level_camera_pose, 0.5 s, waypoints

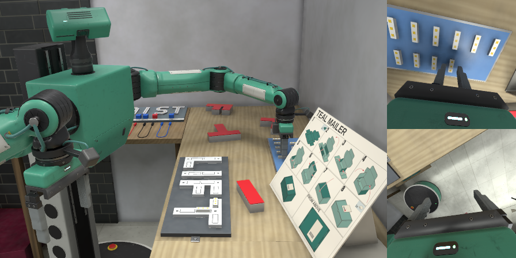R -260 384 603, 0 100 0, -36 0 -93, 110. L 322 569 1298, 0 100 0, -9 0 -100, 28. Base. Camera 606, -1 34 94, 100 4 0
R435596401500600500464500407110 L580642575500600500491500400028 B500500500

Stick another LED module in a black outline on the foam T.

L581647575500600500490500400028
